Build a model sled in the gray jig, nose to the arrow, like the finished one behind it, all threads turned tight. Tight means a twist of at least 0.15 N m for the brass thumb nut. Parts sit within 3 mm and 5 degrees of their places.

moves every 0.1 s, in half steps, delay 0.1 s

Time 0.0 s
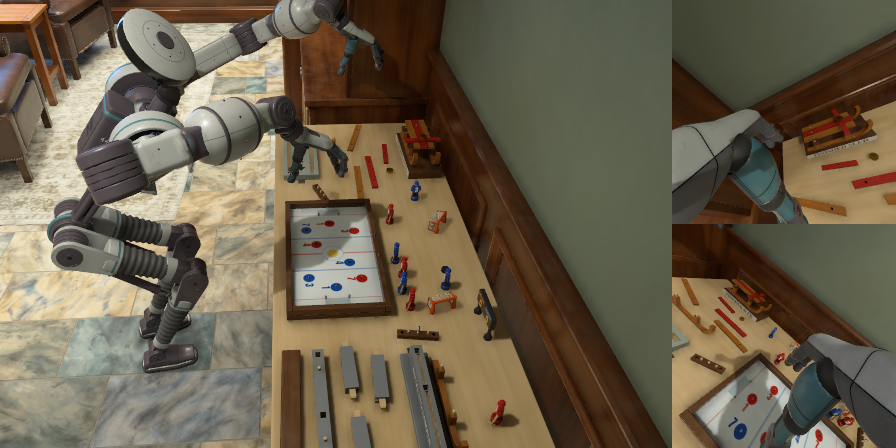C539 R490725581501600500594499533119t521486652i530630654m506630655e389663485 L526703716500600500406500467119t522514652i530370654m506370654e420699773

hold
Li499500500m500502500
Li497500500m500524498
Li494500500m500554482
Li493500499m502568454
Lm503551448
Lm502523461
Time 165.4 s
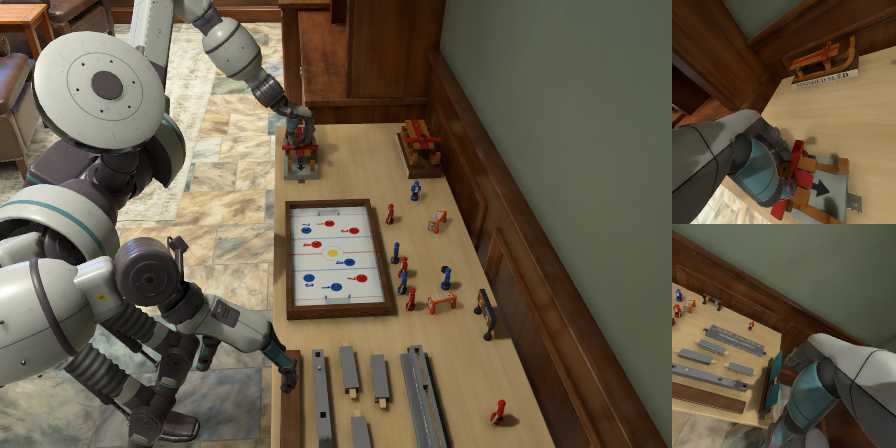C539 R467691386501600500599499483119t521486652i530630654m506630655e337651339 L473755676500600500431500427033t522470653i534416655m509417654e381613649

L500500500500482500500t500498500
L500498500500454500500
L502498500500426500500
L502498500502406500500
L502498500502394502500e571524511
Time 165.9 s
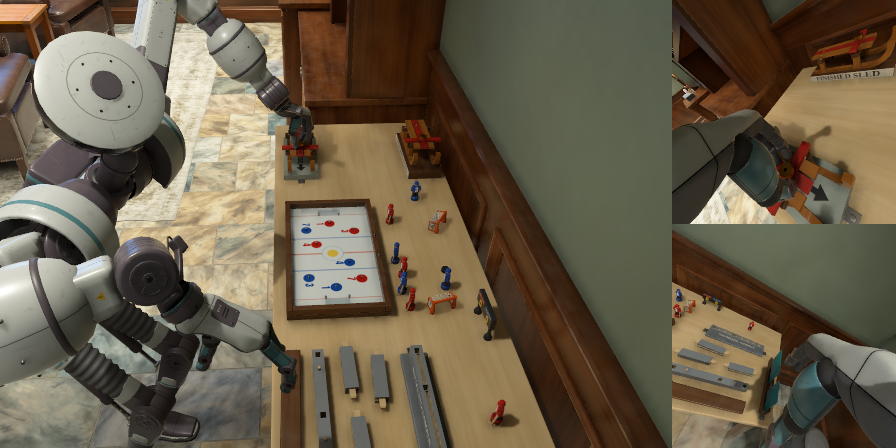C539 R466691386501600500599499483119t521486652i530630654m506630655e337651339 L473755677501600499458499409033t522469653i534416655m509416654e385614650

L500500500500392502500
L500500498500392502500
L500500498500390502500
L502502498500390502500
L502502500498392502500
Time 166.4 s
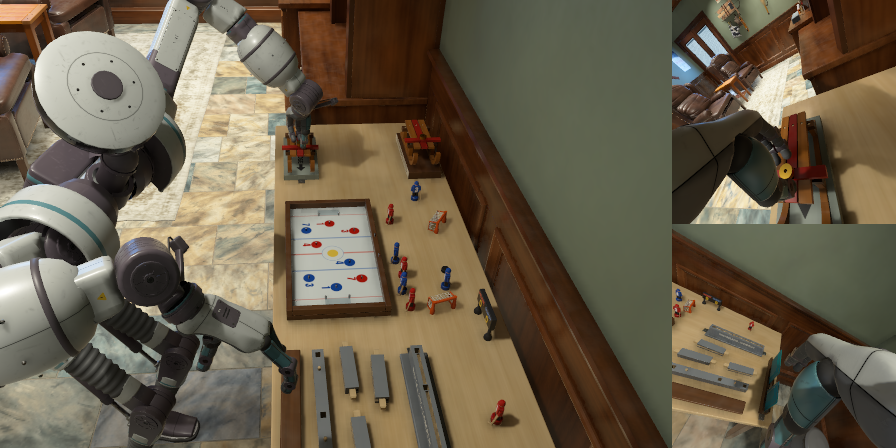C539 R467691386501600500599499483119t521486652i530630654m506630655e337650339 L473754676501600500554499416032t522469653i534416655m509416654e402624654

L502502500498392502500
L500502500498392502500
L500502500498392502500
L502500500500390500500
L500500502500390500500
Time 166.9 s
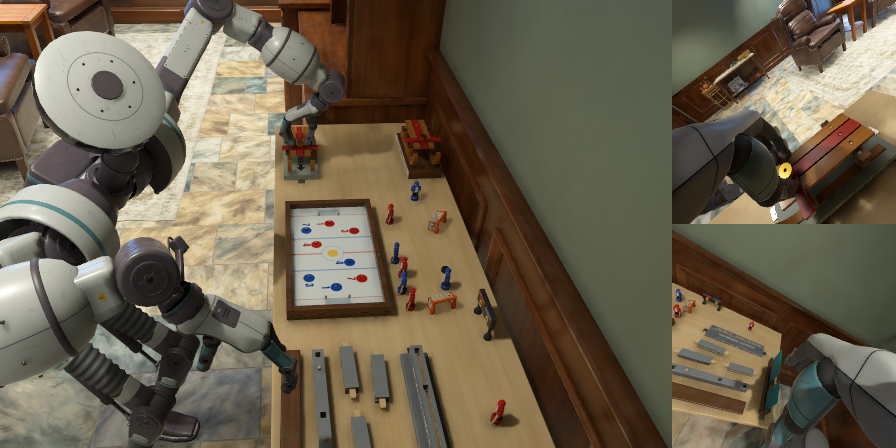C539 R467691386501600500599499483119t521486652i530630654m506630655e337651339 L473755676500600500599500512032t522469653i534416655m509416654e410640661

L500500502498392500500
L500500502498392498500
L500500502500390498500
L500498502500390498500
L500498502498392498500
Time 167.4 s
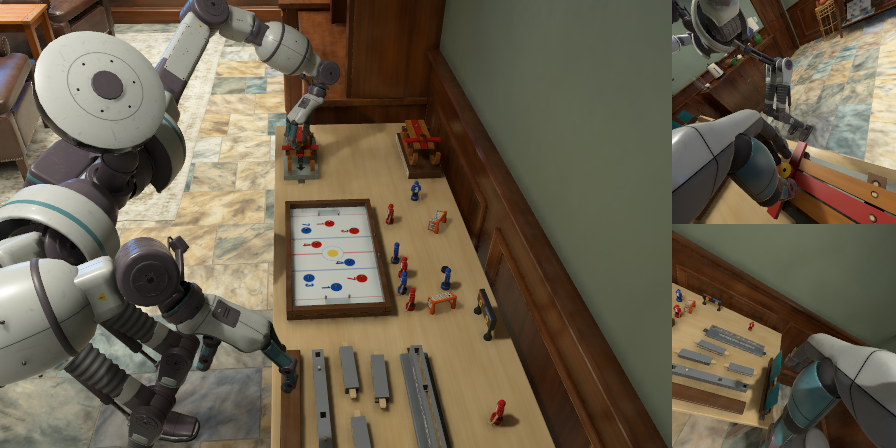C539 R467691386501600500599499483119t521486652i530630654m506630655e337651339 L473755676500600501550499586032t522469653i534416655m509416654e405641663

L500498502498392498500t500497500i500504500m500503500
L500500502500390498500t500495500i500506500m500505500
L500500502500396498500
L498500502500410498500t500496500i500506500m500505500
L498502502502436498500t500501500i500506500m500505500
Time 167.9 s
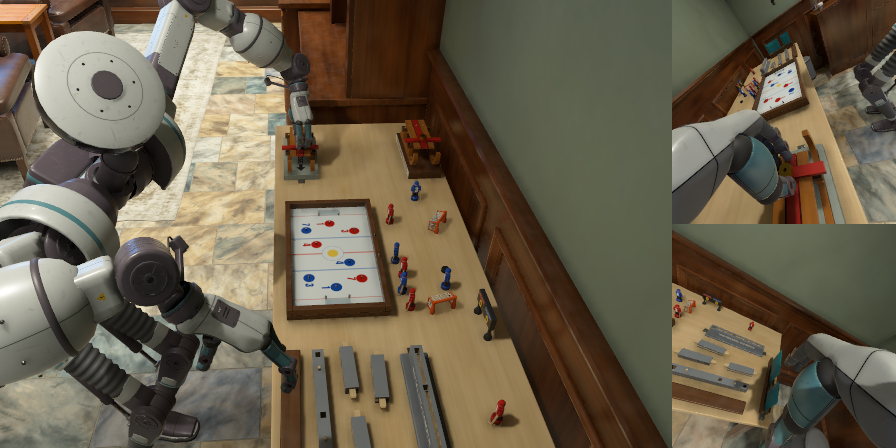C539 R467691386501600500599499483119t521486652i530630654m506630655e337651339 L473755676499600500447500585023t522465653i534421655m509420654e390627658

L498500502502466498500i500506500m500505500
L500500502500488498500i500506500m500505500
Lt500498500i500502500m500501500
Lt500493499i499503499m500501499
Lt501488498i499504498m499503498
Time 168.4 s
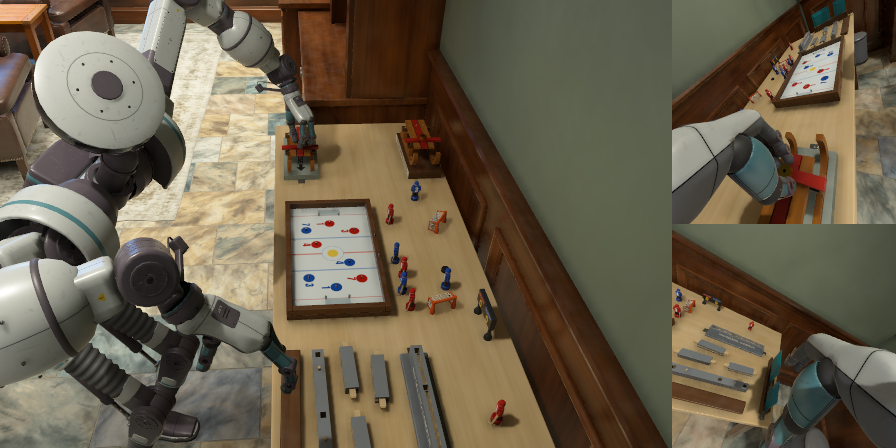C539 R467691386501600500599499483119t521486652i530630654m506630655e337651339 L473755676500600500430500571019t522466653i534427655m509425655e388625657

Lt501487497i499506498m499505498
L500500500500518500500t501489497i499506498
L500500500500548500500t500488497i498508498m500506498
L500502500500578500500
L500502500500598500500
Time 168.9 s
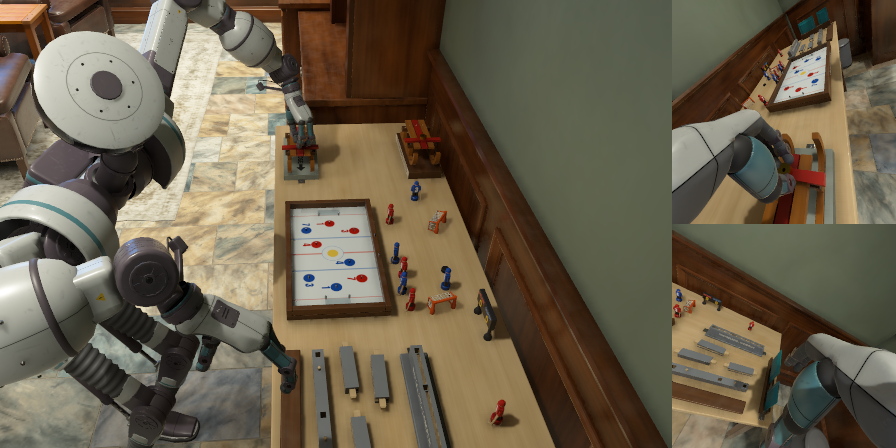C539 R467691386501600500599499483119t521486652i530630654m506630655e337651339 L473755676501600500449500586016t522462653i534427655m509425654e392630660

L500502500500606502500
L500502500500608502500
L498502500500610502500
L498502500500610502500
L500502500500608502500
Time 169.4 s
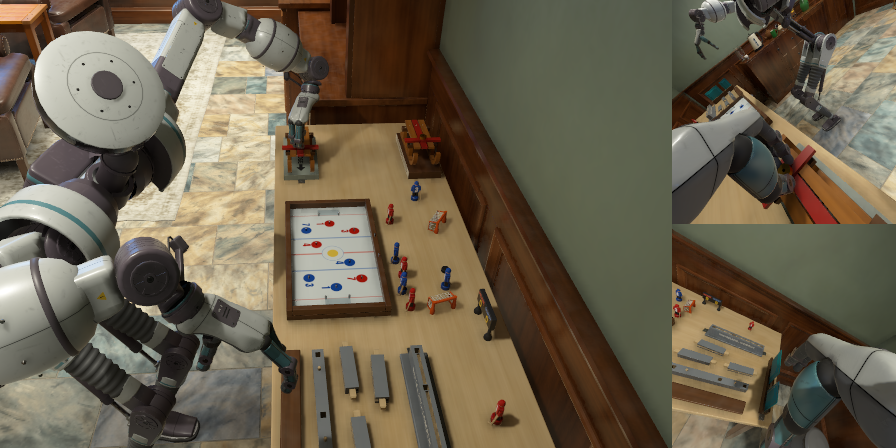C539 R467691386501600500599499483119t521486652i530630654m506630655e337650339 L473755676501600500535500594016t521463653i533428655m509425654e402640663

L500502500502608502500
L498502500502610502500
L498502500502610502500
L500502500502610502500
L500502502502610502500
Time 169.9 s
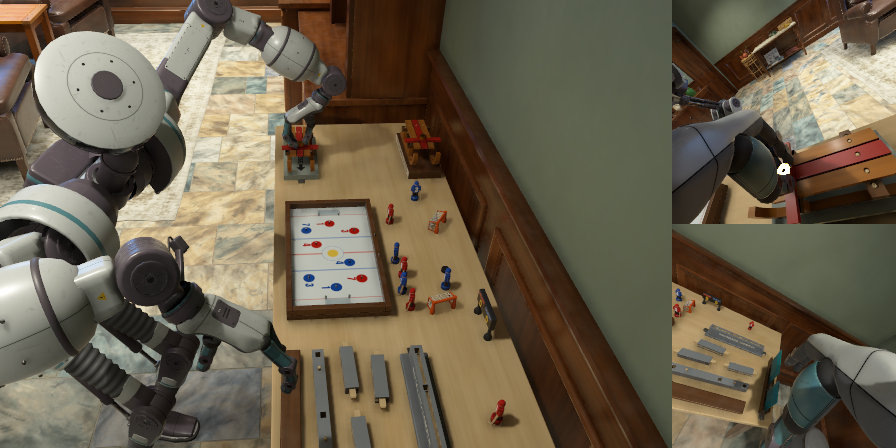C539 R467691386501600500599499483119t521486652i530630654m506630655e337650340 L473755676501600499598499520016t521463653i533428655m509426654e409640661

L500502502502610502500
L500500502500610500500
L500502502500610500500
L500502500502610500500
L500500500502610500500
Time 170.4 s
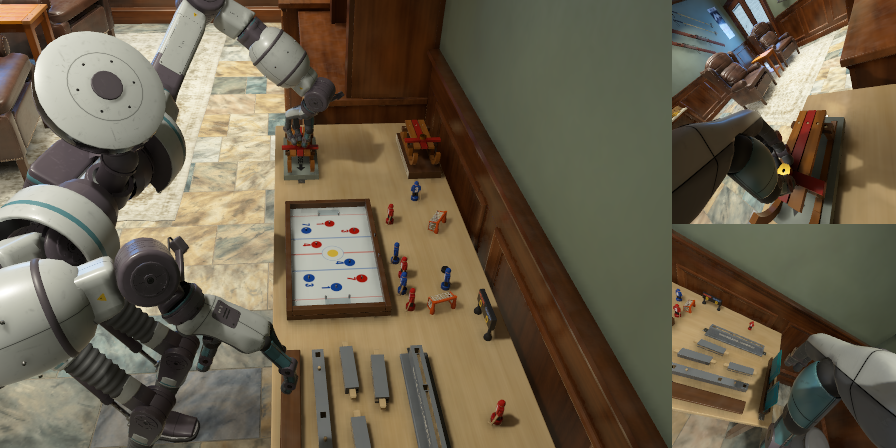C539 R467691385501600500599499483119t521486652i530630654m506630655e337651339 L473755677500600499560500420016t521463653i533428655m509426654e402625655

L500500500500608498500
L500502500500608498500
L500500500500610498500
L500500500500604498500t500494499i500503499m500503499
L500502498500590498500t499500500i500500501m500501500
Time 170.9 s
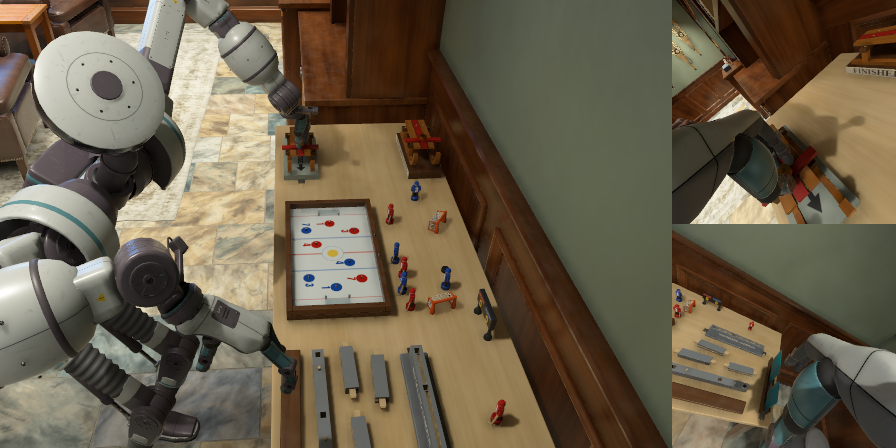C539 R467691385501600500599499483119t521486652i530630654m506630655e337651339 L474755677500600500463500407016t521463653i533428655m509426654e386614650

L498502498500562500500t500501500i500499500m500499500
L498502500500530500500
Lt500500499i500499499m500498499
Lt500501500i500499500m500498500
Lt500504500i499494500m500494500
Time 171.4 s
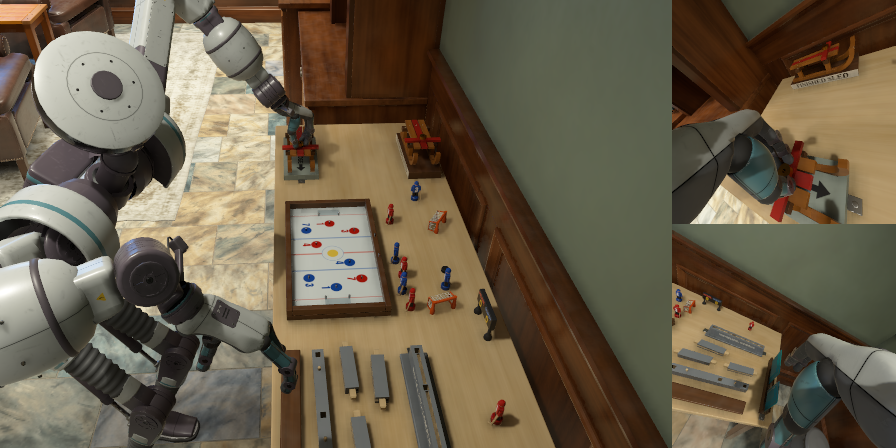C539 R467691386501600500599499483119t521486652i530630654m506630655e337651339 L474755677500600500431500427020t521466653i534427655m509424654e382613650

Lt500507499i500487499m500492500
Lt500506500i500486499
Lt500502500i500493500
L500500500500492500500t500498500i500499500
L498498498500466500500i500502500
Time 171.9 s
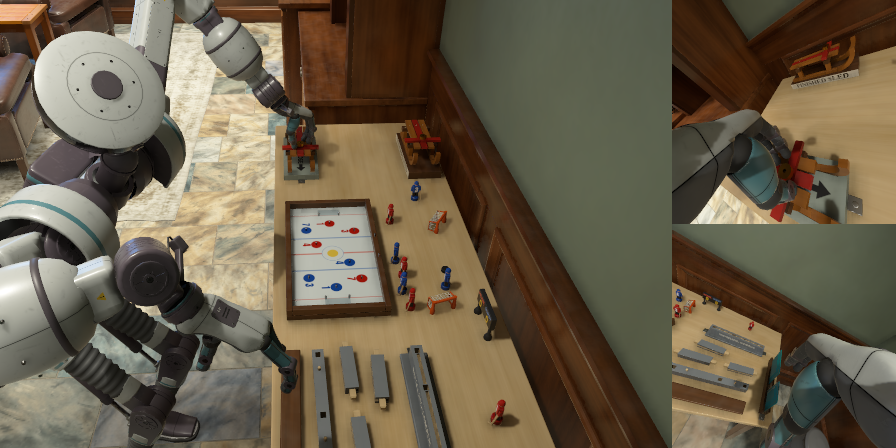C539 R467691386501600500599499483119t521486652i530630654m506630655e337651339 L474755677500600500432500427037t521472653i533413655m509416654e382613650

L498498498500438500500t500497500i500502500
L500498498500412500500
L500500500500398500500
L500500498500392502500
L500500498500392502500
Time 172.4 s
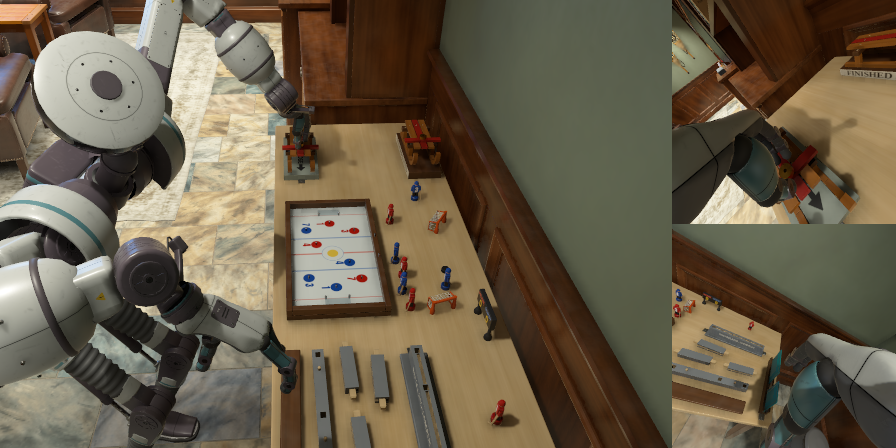C539 R467691385501600500599499483119t521486652i530630654m506630655e337650339 L473755677501600499497499400032t522468653i533416655m509415654e394618652

L500502498500392502500
L500502498501390504500
L500502498501390504500
L500502500498392502500
L500502500498392500500
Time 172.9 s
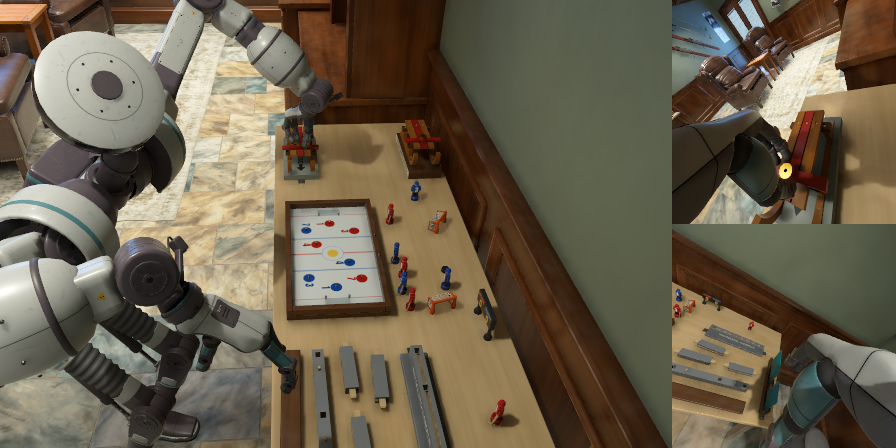C539 R467691386501600500599499483119t521486652i530630654m506630655e337651339 L473755676501600500578500438032t522468653i533416655m509415654e406630657

L500502500498390502500
L500502500498390502500
L502500500498392500500
L500500500500392500500
L500500500500392500500
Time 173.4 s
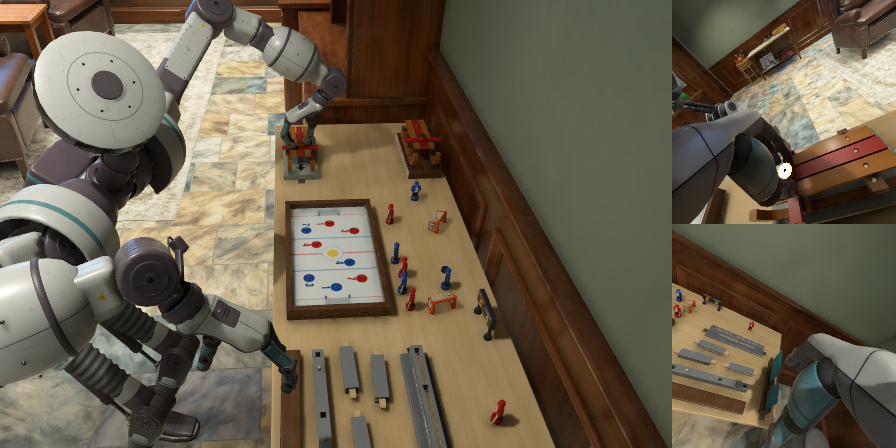C539 R467691386501600500599499483119t521486652i530630654m506630655e337651339 L473755676500600500590499543032t521468653i533416655m509415654e408642663

L500500500498390500500
L500500502498390498500
L500500502500390498500
L500498502500390498500t500498500i500502500m500501500
L500498502500392498500t500496500i500505500m500504500
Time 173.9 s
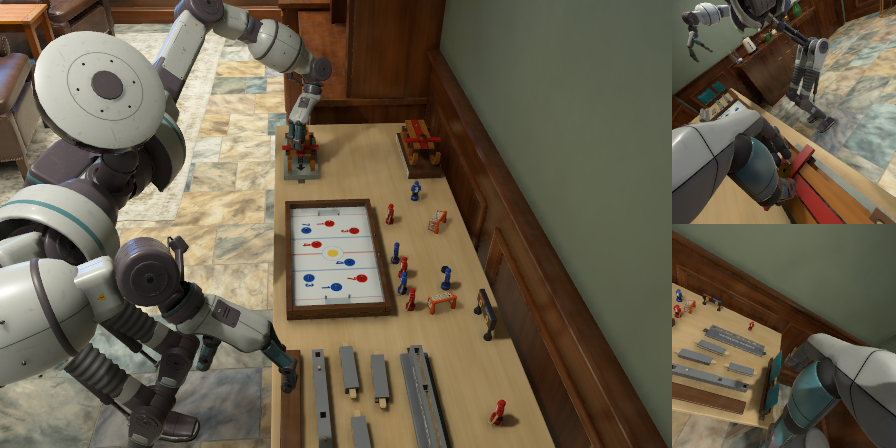C539 R467691386501600500599499483119t521486652i530630654m506630655e337651339 L473755676499600501520499598032t521468653i533416655m509415654e401639663

L500500502500394498500t500495500
L500500502499406496500t500496500i500505500m500504500
L498500502499424496500t500501500i500505500m500504500
L498500502500454498500i500505500m500504500
L500502502500480498500i500505500m500504500
